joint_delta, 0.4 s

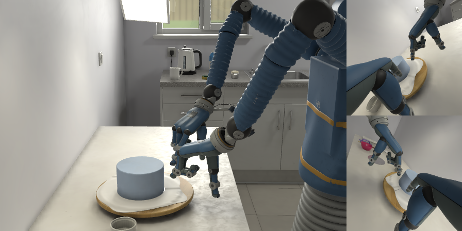R joints 122 4 23 105 -25 18 -18, 675 5 121, 10 10 -99, 69 71 14, 110, tips 26 -18 196, 26 167 197, 10 70 120, -18 64 106. L joints 127 32 13 116 -25 19 -33, 658 249 120, 13 -8 -99, -83 53 -15, 110, tips 27 18 196, 27 -167 197, 11 -70 120, -18 -65 106. Torso joints 278. Camera 702 1649 765, 2 -96 -27, -100 -2 0

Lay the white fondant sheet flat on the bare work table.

R439488505459486524492499t500500500i501500500m500500500r500500500 L432505524466477517497501t500500500i500500500m500500501r500500501
